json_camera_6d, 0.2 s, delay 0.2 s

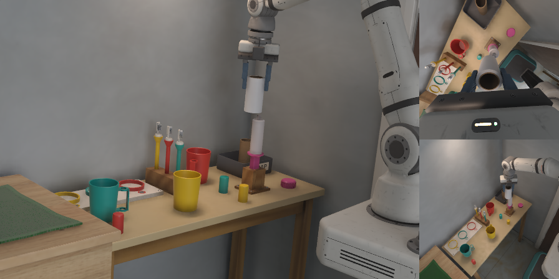R 128 -152 1960, -8 96 25, 99 10 -8, 50. Base. Camera 645, 7 -97 -25
{"arm": {"position": [0.128, -0.152, 1.960], "rotation": [0.103, -0.242, 0.965, 0.991, 0.105, -0.079], "gripper": 0.050}, "base": [0.000, 0.000, 0.000]}

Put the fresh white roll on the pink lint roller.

{"arm": {"position": [0.148, -0.137, 1.985], "rotation": [0.103, -0.244, 0.964, 0.991, 0.104, -0.079], "gripper": 0.049}, "base": [0.000, 0.000, 0.000]}
